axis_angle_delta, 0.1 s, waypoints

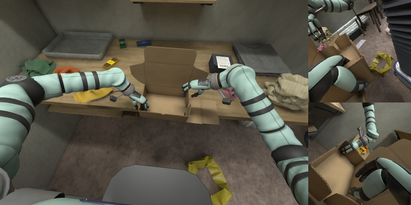R 493 -112 921, 15 21 -97, 15 96 23, 25, tips 13 20 104, 18 59 105, 2 58 105. L 443 114 826, -20 0 -98, 3 100 0, 6, tips 13 -32 104, 17 -50 104, 3 -50 104. Base. Head 6 49. Camera 126 8 1373, 56 6 -83, 10 -100 -1

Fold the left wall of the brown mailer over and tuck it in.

right position: -2.4 1.9 3.2; rotation: 0.86 -0.29 -0.43 8.0; gripper: 2.7; thumb: 0.0 -0.1 0.0; index: 0.0 0.0 0.0; middle: 0.0 0.1 0.0
left position: 0.0 0.0 -0.1; gripper: 0.0; thumb: 0.0 -0.9 -0.3; index: -0.1 0.5 -0.2; middle: 0.0 0.3 -0.1
base: 0.0 0.0 0.0
head: 0.8 -1.0
